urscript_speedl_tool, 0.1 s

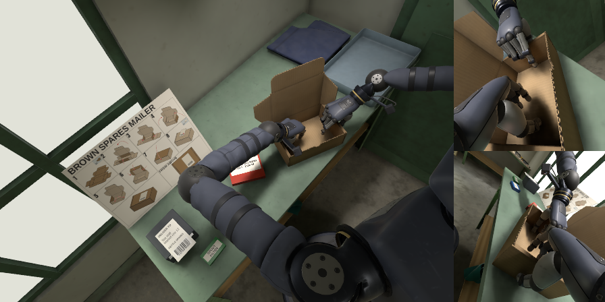R 261 871 571, -24 97 -7, -89 -25 -39, 31, tips 15 13 124, 16 77 126, 7 42 70, -10 41 73, -22 39 59. L 131 892 544, 8 99 7, -74 11 -66, 23, tips 16 -21 124, 15 -74 126, 6 -43 74, -10 -40 67, -22 -39 59. Camera 1712, -12 86 50, 99 14 0

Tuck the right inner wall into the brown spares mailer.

speedl(in_tool([0.000, 0.001, 0.000, 0.00, 0.00, 0.00]), a=5) # right
rq_move(211) # right
set_thumb([0.000, 0.000, 0.000]) # right
set_index([0.000, 0.000, 0.000]) # right
set_middle([-0.001, 0.009, 0.010]) # right
set_ring([0.000, 0.007, -0.020]) # right
set_little([0.000, 0.000, 0.000]) # right
speedl(in_tool([0.000, 0.001, 0.000, 0.00, 0.00, 0.00]), a=5) # left
rq_move(170) # left
set_thumb([-0.013, 0.002, 0.006]) # left
set_index([0.000, 0.000, 0.000]) # left
set_middle([0.000, 0.000, 0.000]) # left
set_ring([0.000, 0.000, 0.000]) # left
set_little([0.000, 0.000, 0.000]) # left
